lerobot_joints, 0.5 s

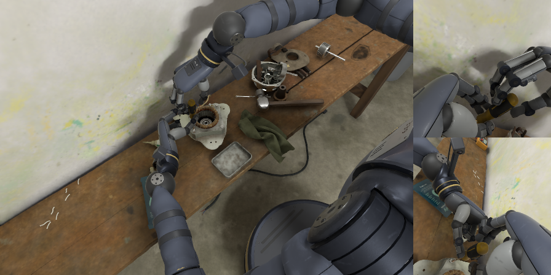R joints 84 9 -88 83 80 -53 4, 532 134 194, 3 -1 -100, 34 94 0, 33, tips 15 23 125, 24 71 126, 6 71 126, -10 40 66, -22 39 60. L joints 10 42 -26 95 134 -27 -8, 537 143 149, 6 -100 -7, -100 -5 -3, 14, tips 15 -29 124, 24 -57 126, 6 -58 125, -10 -42 56, -22 -42 51. Torso joints 624. Base. Camera 137 405 783, 41 -33 -85, -66 -75 -3
{"right_j1.pos": 84.3, "right_j2.pos": 9.3, "right_j3.pos": -88.4, "right_j4.pos": 82.8, "right_j5.pos": 80.1, "right_j6.pos": -53.2, "right_j7.pos": 3.9, "right_grip.pos": 34, "right_thumb_x.pos": 15.2, "right_thumb_y.pos": 22.9, "right_thumb_z.pos": 124.7, "right_index_x.pos": 24.1, "right_index_y.pos": 70.8, "right_index_z.pos": 125.6, "right_middle_x.pos": 6.5, "right_middle_y.pos": 71.1, "right_middle_z.pos": 125.6, "right_ring_x.pos": -9.8, "right_ring_y.pos": 40.3, "right_ring_z.pos": 65.7, "right_little_x.pos": -21.6, "right_little_y.pos": 38.9, "right_little_z.pos": 59.6, "left_j1.pos": 10.0, "left_j2.pos": 41.7, "left_j3.pos": -25.8, "left_j4.pos": 95.1, "left_j5.pos": 134.2, "left_j6.pos": -27.2, "left_j7.pos": -7.6, "left_grip.pos": 15, "left_thumb_x.pos": 14.7, "left_thumb_y.pos": -28.6, "left_thumb_z.pos": 124.3, "left_index_x.pos": 24.1, "left_index_y.pos": -57.1, "left_index_z.pos": 125.8, "left_middle_x.pos": 6.3, "left_middle_y.pos": -58.3, "left_middle_z.pos": 125.2, "left_ring_x.pos": -9.7, "left_ring_y.pos": -42.1, "left_ring_z.pos": 56.0, "left_little_x.pos": -22.0, "left_little_y.pos": -42.1, "left_little_z.pos": 50.8, "t1.pos": 623.6, "forward.pos": 0.0, "left.pos": 0.0, "turn_left.pos": 0.0}

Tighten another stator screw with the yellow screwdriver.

{"right_j1.pos": 81.9, "right_j2.pos": -2.5, "right_j3.pos": -81.3, "right_j4.pos": 52.8, "right_j5.pos": 110.5, "right_j6.pos": -75.9, "right_j7.pos": -67.6, "right_grip.pos": 34, "right_thumb_x.pos": 15.1, "right_thumb_y.pos": 23.0, "right_thumb_z.pos": 124.7, "right_index_x.pos": 24.1, "right_index_y.pos": 70.6, "right_index_z.pos": 125.6, "right_middle_x.pos": 6.5, "right_middle_y.pos": 71.2, "right_middle_z.pos": 125.6, "right_ring_x.pos": -9.8, "right_ring_y.pos": 40.0, "right_ring_z.pos": 65.5, "right_little_x.pos": -21.5, "right_little_y.pos": 39.0, "right_little_z.pos": 59.7, "left_j1.pos": 9.8, "left_j2.pos": 41.4, "left_j3.pos": -25.6, "left_j4.pos": 94.8, "left_j5.pos": 134.2, "left_j6.pos": -27.5, "left_j7.pos": -8.0, "left_grip.pos": 0, "left_thumb_x.pos": 15.7, "left_thumb_y.pos": -40.2, "left_thumb_z.pos": 121.0, "left_index_x.pos": 22.1, "left_index_y.pos": -50.0, "left_index_z.pos": 123.9, "left_middle_x.pos": 5.5, "left_middle_y.pos": -53.1, "left_middle_z.pos": 123.1, "left_ring_x.pos": -9.8, "left_ring_y.pos": -41.5, "left_ring_z.pos": 56.2, "left_little_x.pos": -21.5, "left_little_y.pos": -41.3, "left_little_z.pos": 51.6, "t1.pos": 625.9, "forward.pos": 0.0, "left.pos": 0.1, "turn_left.pos": 0.0}
